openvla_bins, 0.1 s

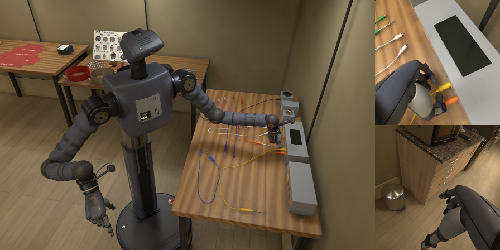R -286 361 1102, 34 71 61, 16 59 -79, 72, tips 15 -12 123, 15 106 124, 6 44 74, -10 40 66, -22 39 59. L 540 132 1694, 25 95 20, -22 25 -94, 12, tips 18 -28 107, 17 -67 107, 7 -43 71, -10 -41 63, -21 -39 57. Base. Camera 2032, -1 -80 -60

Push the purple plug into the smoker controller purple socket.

128 128 128 128 128 128 190 128 128 128 128 128 128 128 128 128 128 128 128 128 128 128 116 120 125 132 144 137 33 128 128 128 128 128 128 128 128 128 128 128 129 128 128 129 128 128 128
